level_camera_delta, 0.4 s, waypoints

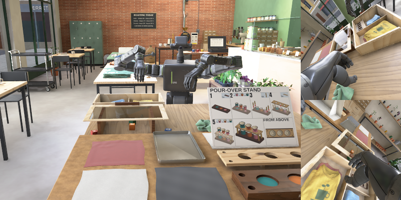R -59 337 1821, 0 100 0, 5 0 -100, 36, tips 15 22 124, 21 72 125, 4 72 125, -13 73 122, -28 75 110. L 275 379 1749, -4 100 -2, 93 4 36, 34, tips 15 -22 124, 21 -71 125, 4 -71 125, -12 -72 121, -27 -74 110. Base. Camera 1391, 0 26 97, 100 0 0

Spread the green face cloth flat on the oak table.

R500500499500500500501t500500500i500500500m500500500r500500500l500500500 L500500500500500500501t500499500i500500500m500500500r500500500l500500500 B511591498
